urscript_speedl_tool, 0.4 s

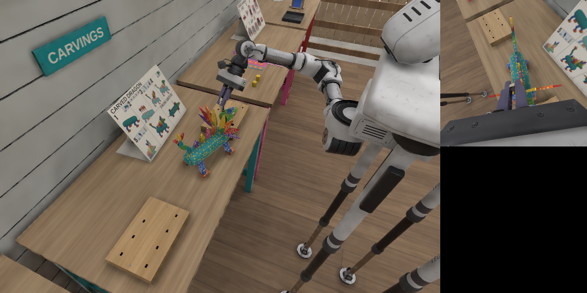R 16 626 855, -40 81 -44, -78 -4 63, 8. Base. Camera 933, 1 72 69, 100 -2 0

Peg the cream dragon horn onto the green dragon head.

speedl(in_tool([-0.154, 0.002, -0.091, 0.02, 0.05, 0.09]), a=5)
rq_move(255)
set_base([0.000, 0.000, 0.000])
